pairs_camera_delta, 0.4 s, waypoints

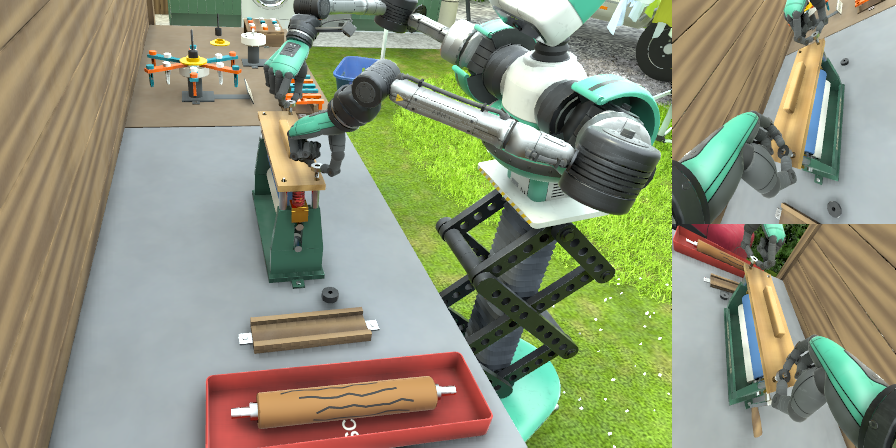R -104 -258 1168, -10 85 52, -42 43 -80, 8, tips 18 30 106, 18 61 108, 6 45 64, -10 42 57, -21 41 52. L -36 -92 924, -11 82 56, 78 43 -46, 8, tips 18 -30 106, 18 -62 109, 6 -45 65, -10 -42 58, -22 -41 53. Base. Camera 664, 8 -83 -55

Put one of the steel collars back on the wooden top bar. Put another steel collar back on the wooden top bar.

R: position x=+0 y=+4 z=+3 rotation rx=+0.1 ry=+0.7 rz=-0.1 grip=-8 thumb thumb_x=+0 thumb_y=+1 thumb_z=-1 index index_x=+0 index_y=-3 index_z=-2 middle middle_x=+0 middle_y=+0 middle_z=+0 ring ring_x=+0 ring_y=+0 ring_z=+0 little little_x=+1 little_y=+0 little_z=+0 | L: position x=+0 y=+4 z=+4 rotation rx=+0.6 ry=-0.2 rz=+0.0 grip=-8 thumb thumb_x=-1 thumb_y=-2 thumb_z=-1 index index_x=+1 index_y=+5 index_z=-2 middle middle_x=+0 middle_y=+0 middle_z=+0 ring ring_x=+0 ring_y=+0 ring_z=+0 little little_x=+1 little_y=+1 little_z=+1 | base forward=+0 left=+0 turn_left=+0.0
